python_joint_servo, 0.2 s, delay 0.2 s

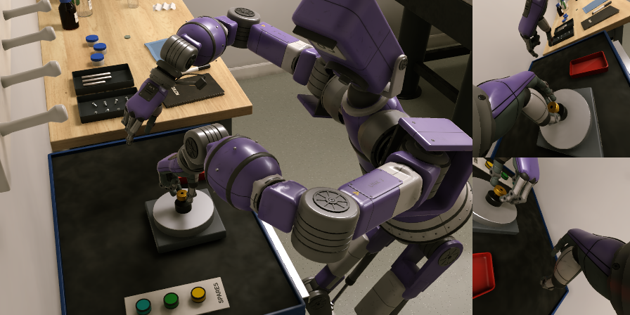R joints 133 68 -94 113 78 -57 4, 550 -243 127, 28 -18 -94, 75 65 10, 35, tips 15 12 124, 15 81 125, 6 44 74, -10 40 66. L joints 130 31 -95 104 93 -53 14, 495 -36 94, 0 0 -100, -48 88 0, 28, tips 15 -25 125, 23 -68 125, 7 -68 125, -10 -40 66. Torso joints 422. Base. Camera 665 862 888, -25 -75 -61, -95 32 -1
right.servo_j([2.313, 1.186, -1.633, 1.974, 1.360, -0.987, 0.078])
right.gripper.move(0.035)
right.move_thumb(0.015, 0.012, 0.124)
right.move_index(0.015, 0.081, 0.125)
right.move_middle(0.006, 0.044, 0.074)
right.move_ring(-0.010, 0.040, 0.066)
left.servo_j([2.272, 0.539, -1.658, 1.810, 1.627, -0.928, 0.243])
left.gripper.move(0.028)
left.move_thumb(0.015, -0.025, 0.125)
left.move_index(0.023, -0.068, 0.125)
left.move_middle(0.007, -0.068, 0.125)
left.move_ring(-0.010, -0.040, 0.066)
torso.move(0.422)
base.move(0.000, 0.000, 0.000)

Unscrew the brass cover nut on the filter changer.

right.servo_j([2.314, 1.187, -1.633, 1.974, 1.361, -0.987, 0.076])
right.move_thumb(0.015, 0.013, 0.124)
right.move_middle(0.006, 0.044, 0.075)
left.servo_j([2.059, 0.399, -1.394, 1.426, 2.027, -1.308, -0.821])
left.gripper.move(0.006)
left.move_thumb(0.015, -0.032, 0.125)
left.move_index(0.023, -0.063, 0.125)
left.move_middle(0.007, -0.063, 0.125)
left.move_ring(-0.010, -0.041, 0.065)
